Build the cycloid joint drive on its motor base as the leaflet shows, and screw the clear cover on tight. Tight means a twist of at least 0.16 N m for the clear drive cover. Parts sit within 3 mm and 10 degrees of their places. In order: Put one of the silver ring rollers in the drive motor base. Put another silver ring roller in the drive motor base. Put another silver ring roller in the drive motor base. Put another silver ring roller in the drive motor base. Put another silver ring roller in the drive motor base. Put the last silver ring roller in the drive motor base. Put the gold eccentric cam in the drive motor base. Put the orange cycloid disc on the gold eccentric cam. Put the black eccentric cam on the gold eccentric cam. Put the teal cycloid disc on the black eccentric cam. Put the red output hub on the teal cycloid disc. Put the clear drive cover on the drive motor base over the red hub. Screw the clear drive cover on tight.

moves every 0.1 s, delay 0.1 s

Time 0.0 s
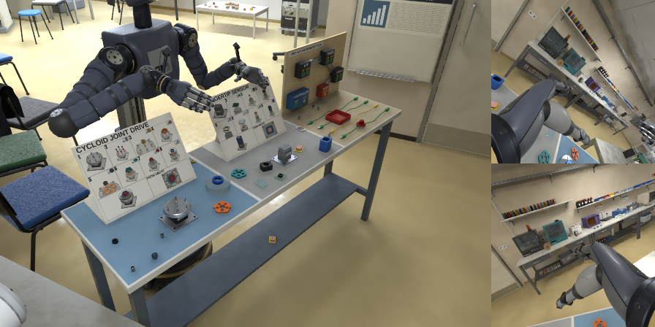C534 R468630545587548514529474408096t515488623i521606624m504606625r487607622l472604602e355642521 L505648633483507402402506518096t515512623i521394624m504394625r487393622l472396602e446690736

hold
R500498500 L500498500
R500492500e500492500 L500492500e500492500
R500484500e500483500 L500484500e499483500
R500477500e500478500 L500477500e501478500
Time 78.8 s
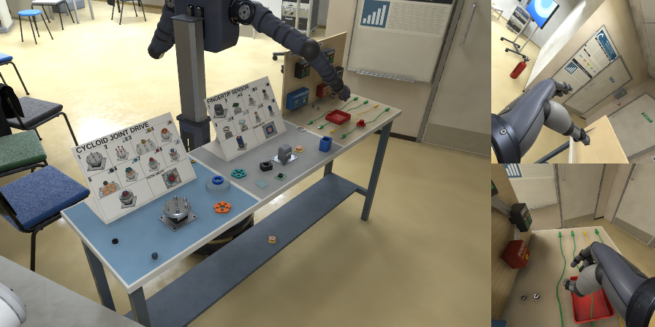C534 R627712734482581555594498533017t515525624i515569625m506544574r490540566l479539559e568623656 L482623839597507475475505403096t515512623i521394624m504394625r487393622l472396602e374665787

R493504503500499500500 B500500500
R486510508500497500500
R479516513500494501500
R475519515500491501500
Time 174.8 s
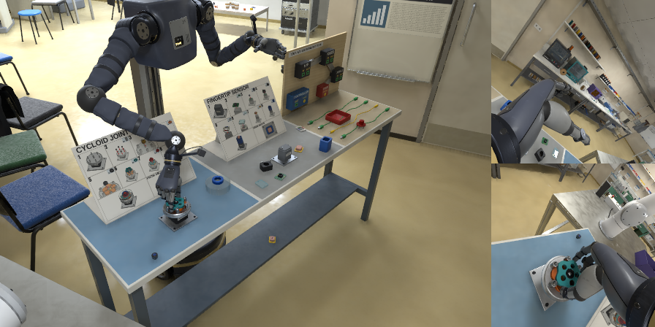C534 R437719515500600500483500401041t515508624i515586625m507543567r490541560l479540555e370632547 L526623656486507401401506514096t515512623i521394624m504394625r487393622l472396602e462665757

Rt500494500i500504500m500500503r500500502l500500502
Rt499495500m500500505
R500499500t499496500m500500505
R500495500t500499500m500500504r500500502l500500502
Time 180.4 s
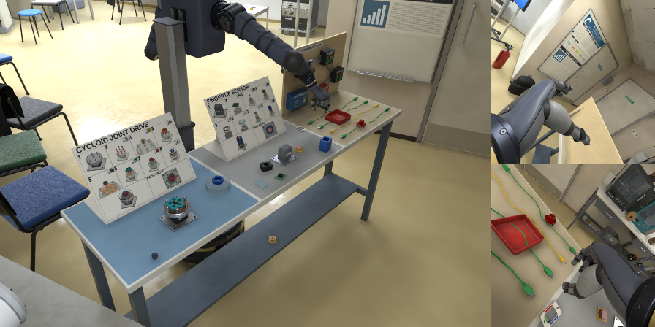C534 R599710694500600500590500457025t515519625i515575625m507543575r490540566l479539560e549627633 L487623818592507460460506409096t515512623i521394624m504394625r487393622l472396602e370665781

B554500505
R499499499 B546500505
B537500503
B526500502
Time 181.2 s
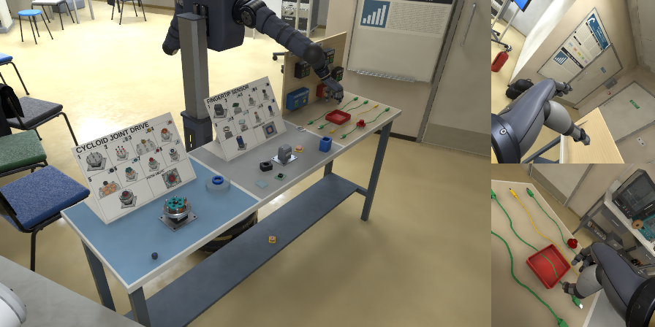C534 R619710717499600500591500458025t515519625i515575625m507543575r490540566l479539560e572627658 L505623840592507462461505408096t515512623i521394624m504394625r487393622l472396602e391665803

hold
hold
hold
hold
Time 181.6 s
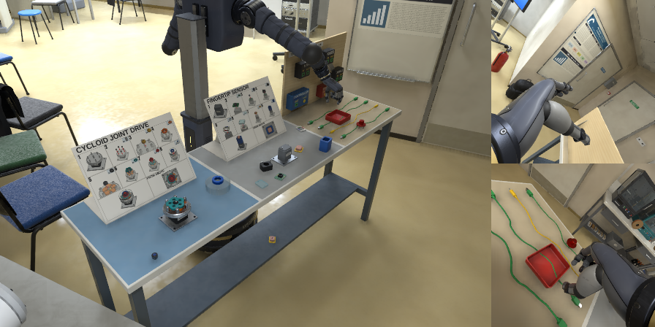C534 R619710717500600500591500458025t515519625i515575625m507543575r490540566l479539560e572627658 L505623839592507462461506408096t515512623i521394624m504394625r487393622l472396602e391665803

hold
hold
hold
R501500501
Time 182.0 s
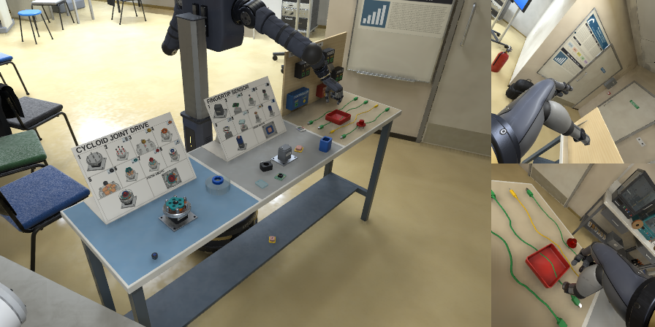C534 R618710717500600500591500458025t515519625i515575625m507543575r490540566l479539560e572627658 L505623839592507462461506408096t515512623i521394624m504394625r487393622l472396602e391665803

R505499504502501498500
R512497510505503496500
R519495516508505493500e496516507
R527493519511508490500e492524509
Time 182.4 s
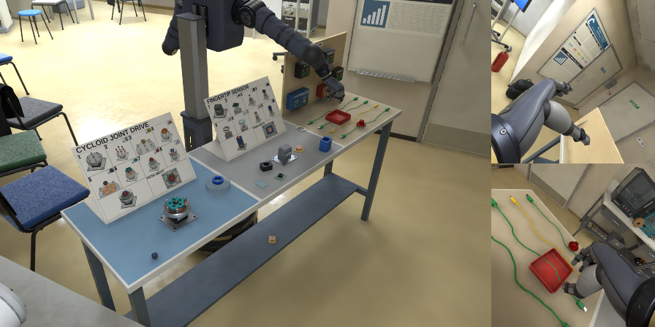C534 R622709720504600505590499456025t515519625i515575625m507543575r490540566l479539560e572628659 L505623839592507462461506408096t515512623i521394624m504394625r487393622l472396602e391665803

R532493518513511488500e490528512
R535492513514514487500e487531514
R536493505514517486500e484533515
R534497493514520487500e481534516
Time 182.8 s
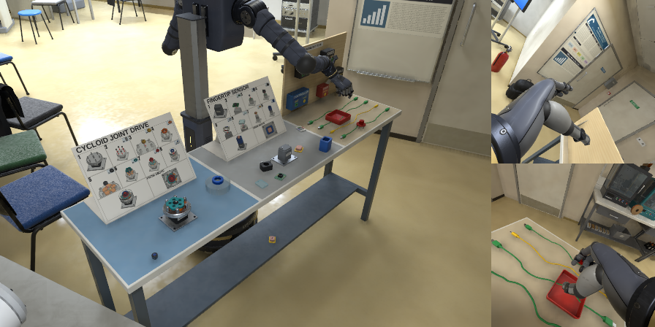C534 R640705728527593524577494436025t515519625i515575625m507543575r490540566l479539560e566644665 L505623839592507462461506408096t515512623i521394624m504394625r487393622l472396602e391665803

R529504480513522488500e477534516
R521512469511523490500e474532515
R513518461508523492500e474529515
R504523458506522494500e474525514
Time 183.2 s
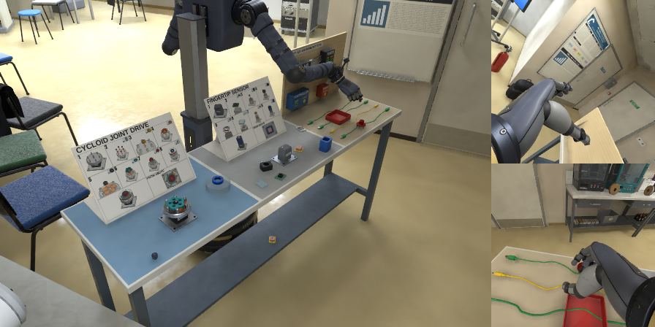C534 R650708718546585527554497416025t515519625i515575625m507543575r490540566l479539560e558654670 L505623839592507462461506408096t515512623i521394624m504394625r487393622l472396602e391665803

R497525459504519496500e476521512
R493524463502516498500e479517510
R491520471501512499500e484513508
R493513482500508499500e490507506
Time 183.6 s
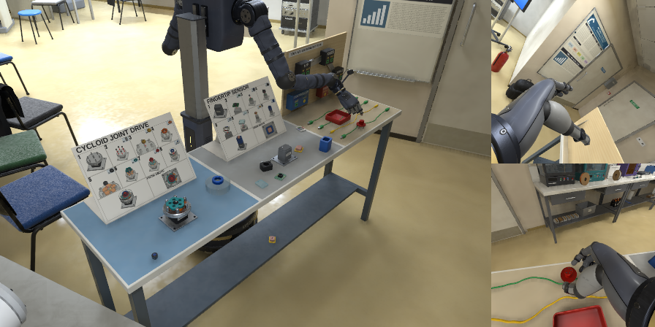C534 R649718701556581518530500405025t515519625i515575625m507543575r490540566l479539560e548664675 L505623839592507462461506408096t515512623i521394624m504394625r487393622l472396602e391665803

R496506491e495503503
hold
hold
R500500501
hold
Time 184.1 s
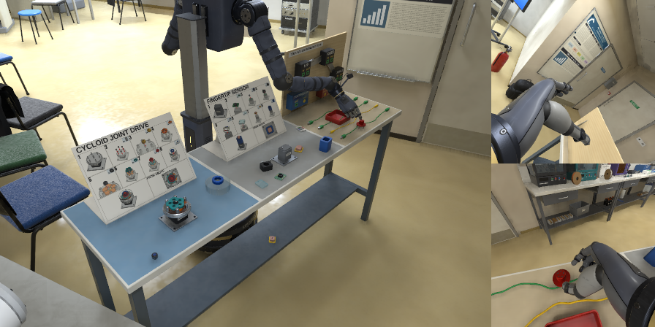C534 R648721697557581515525500403025t515519625i515575625m507543575r490540566l479539560e545666677 L505623839592507462461506408096t515512623i521394624m504394625r487393622l472396602e390665803

R501502500
R506508501500501501500
R512514502t500503500i500499500
R514516503t500507499i500494499m500500498r500500499l500500499
R512516503t500504500i500496500m500500499r500501500l501500500
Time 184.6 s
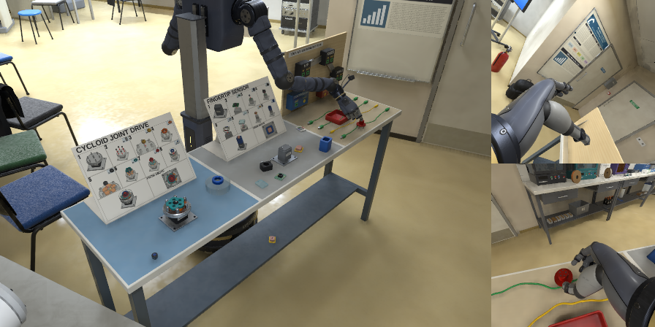C534 R650724698557581514525500403025t515519625i515575625m507543575r490540566l479539560e548665680 L505623839592507462461506408096t515512623i521394624m504394625r487393622l472396602e390665803

R508513502t500504500i500497500r500500499
R505508501t501507499i501494499m500500498r500500497l500500498
R502503500t500499500i500500501m500500501r500500501l500499500
Ri500501500r500500501l500500501
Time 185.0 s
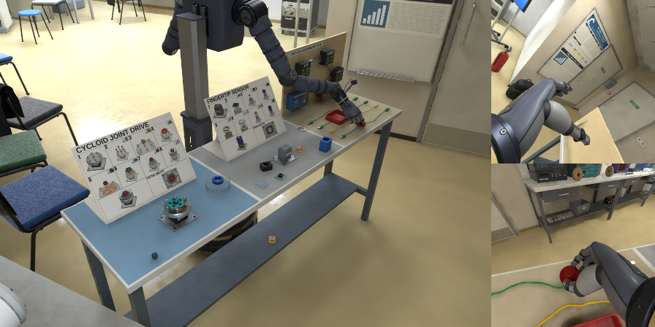C534 R654730699556581514525500403016t515525624i515570625m507543573r490540565l479539559e552664686 L505623839592507462461506408096t515512623i521394624m504394625r487393622l472396602e391665803

Rt499498501i499502501
Rt500509500i500491500
Rt500502500i500497500
Rt501508498i501491498m500500498r500500498l500500498
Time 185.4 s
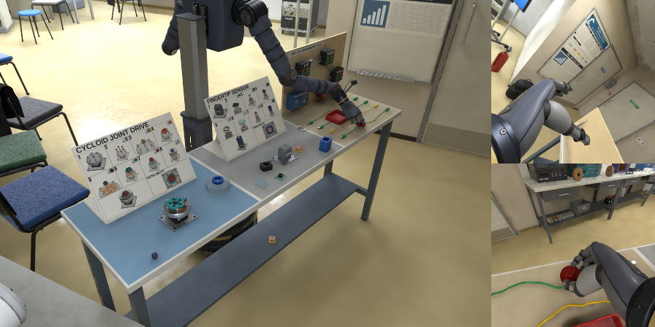C534 R654730699556581514525500403015t515526625i515569626m507543574r490540566l479539560e552664686 L505623839592507462461506408096t515512623i521394624m504394625r487393622l472396602e390665803

Rt500503499i500495499m499500500r500500499l500500499
Rt501508498i501492498m500500498r500500498l500500498
Rt500510498i501490498m500500497r500500497l501500497
hold
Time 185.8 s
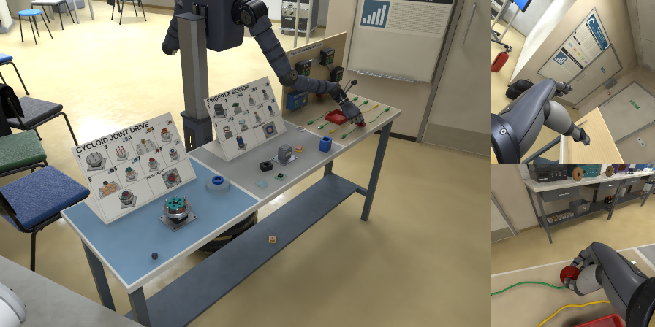C534 R654730699556581514525500403011t515528624i515565626m506543573r490540565l478539559e552664686 L505623839592507462461506408096t515512623i521394624m504394625r487393622l472396602e390665803

Rm500500497r500500497
Rt501509498m500500497r500500497l501501498
Rm500500497l501501498
hold
R500496500m500500497r500501497l500500498
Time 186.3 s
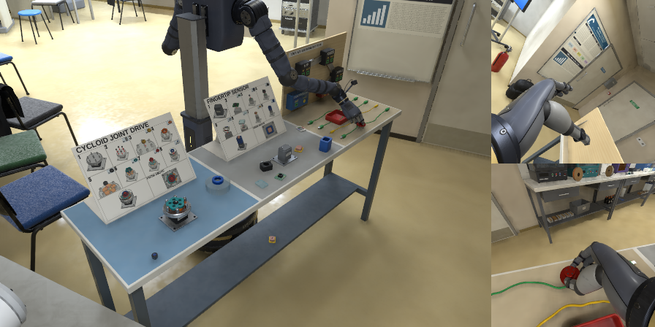C534 R654730699556581514525500403011t515529624i515565626m507543568r490540560l479540554e552664686 L505623839592507462461506408096t515512623i521394624m504394625r487393622l472396602e390665803

R500490500500499500500
R498484501501496499500
R496479503501491498500m500501497r500501498l500501498
R492477505501483497500e485496462
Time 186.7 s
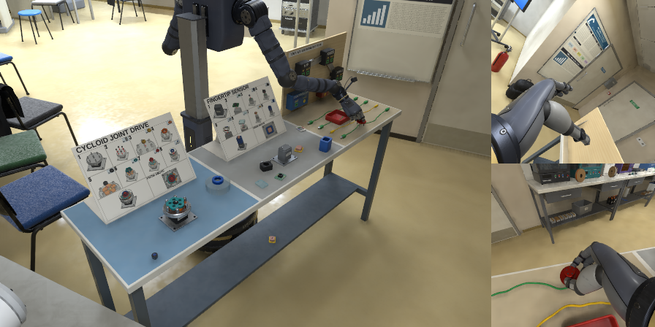C534 R654725699556581518529500404011t515529624i515565626m507543565r490541558l479540553e550665683 L505623839592507462461506408096t515512623i521394624m504394625r487393622l472396602e390665803

R488478508502473495500e483490449
R485484510503467495500m500501499r499502499l500501499e483483447
R485490511504466495500e489477452
R485493512505466495500e497472457
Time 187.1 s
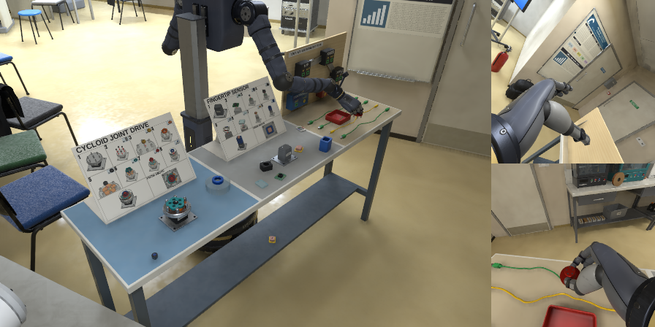C534 R648717704549576542565500424011t515529624i515565626m507545563r490542556l478542551e544661664 L505623839592507462461506408096t515512623i521394624m504394625r487393622l472396602e391665803

R485494513505465496500
R483494513504465497500
R481493512504466498500
R479491514501465500500
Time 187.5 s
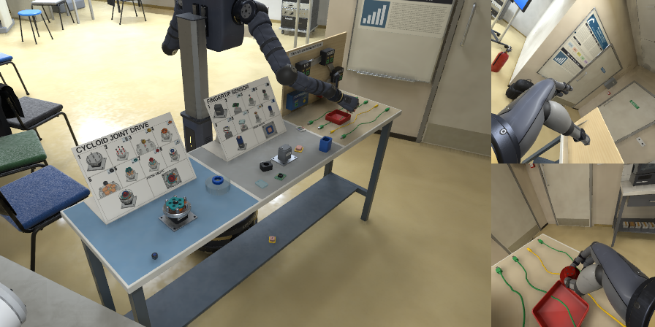C534 R640714710524571566594499466012t515529624i515565626m507545563r490543556l478542550e545647648 L505623839592507462461506408096t515512623i521394624m504394625r487393622l472396602e390665803

R480487518498465500500
R481480524496466500500
R480472529494466500500
R478469531492467499500
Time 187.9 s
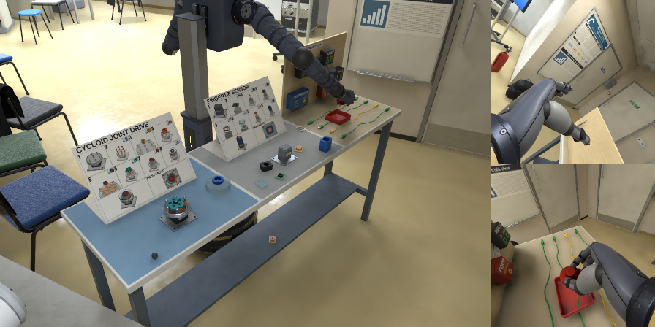C534 R628706722484574565597499524012t515529624i515565626m507545563r490543556l478542550e564621645 L505623839592507462461506408096t515512623i521394624m504394625r487393622l472396602e391665803

R477471530493469497500
R480483524494475497500
R485500517495481498500
R493506510498488499500
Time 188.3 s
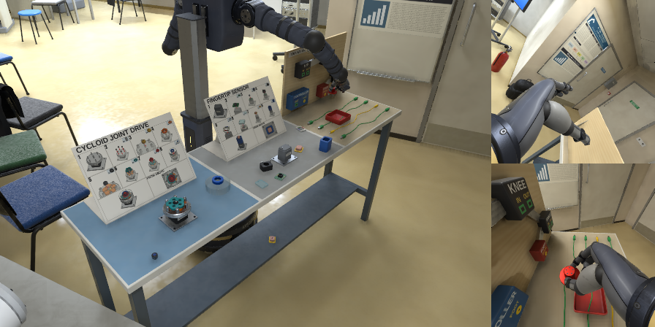C534 R619699732467580550583500556011t515529624i515565626m507545563r490543556l478542550e571612649 L505623839592507462461506408096t515512623i521394624m504394625r487393622l472396602e391665803

R498504504
hold
hold
hold
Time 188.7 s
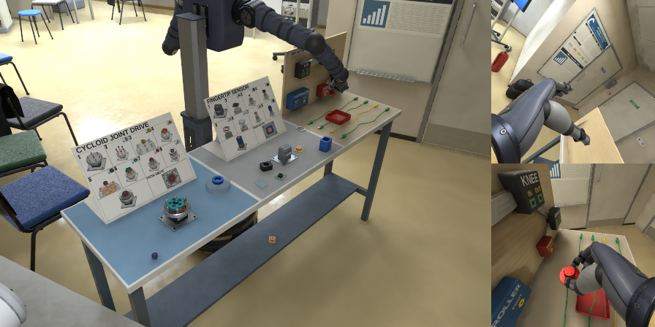C534 R618701733463581546578500562011t515529624i515565626m507545563r490543556l478542550e572614651 L505623839592507462461506408096t515512623i521394624m504394625r487393622l472396602e391665803

hold
B499500500
B492500499
B481500497
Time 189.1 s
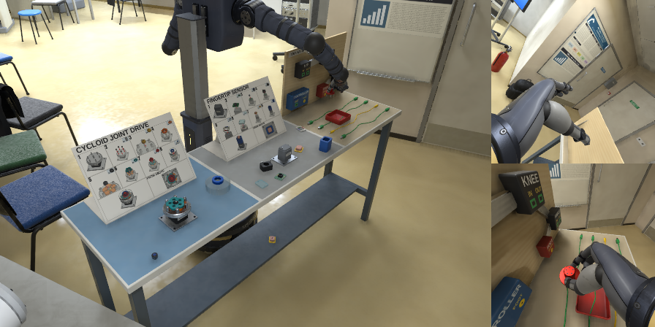C534 R617701733463581546579500562011t515529624i515565626m507545563r490543556l478542550e571615650 L505623839592507462461505408096t515512623i521394624m504394625r487393622l472396602e390665802

R498498498 B468500494
B457500492
B448500491
B442501490
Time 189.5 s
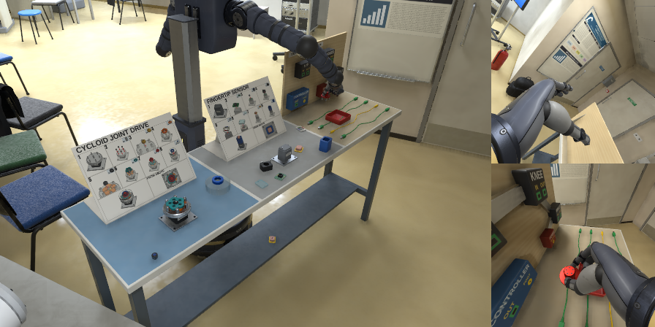C534 R605701716464581547580500560011t515529624i515565626m507545563r490543556l478542550e557615635 L494623824591507460459506409096t515512623i521394624m504394625r487393622l472396602e379665791

B438501488
B438501490
B441501491
B446500492
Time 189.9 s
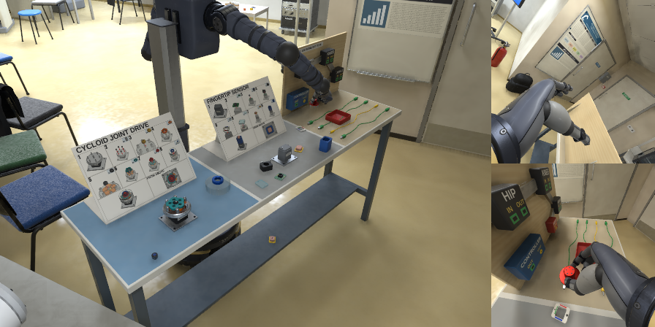C534 R585700691466581549582500557011t515529624i515565626m507545563r490543556l478542550e535615612 L478623803590507457456506410096t515512623i521394624m504394625r487393622l472396602e362665774

B454500493
B464500494
B476500495
B489500498
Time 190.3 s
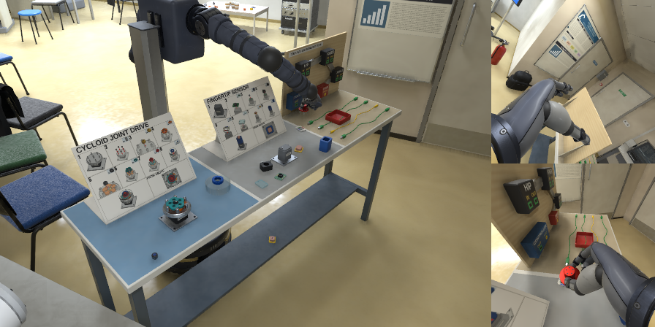C534 R573700678467581549583499556011t515529624i515565626m507545563r490543556l478542550e524615601 L468623791589507455455506411096t515512623i521394624m504394625r487393622l472396602e353665765

B498500497
B501500492
B501500483
B500500475
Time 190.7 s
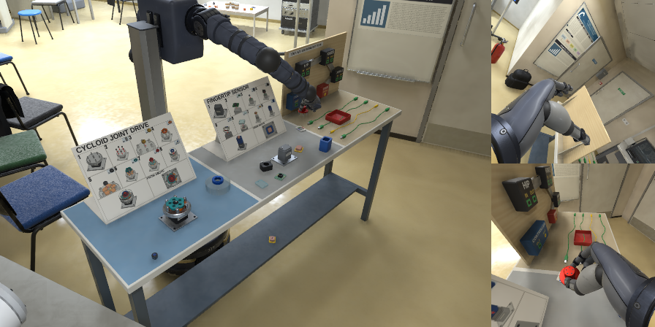C534 R573701675468581549584500555011t515529624i515565626m507545563r490543556l478542550e520615597 L470623790588507454453505412096t515512623i521394624m504394625r487393622l472396602e352665764

R498499496 B500500469
L499499497 B500500462
B500500455
B500500449
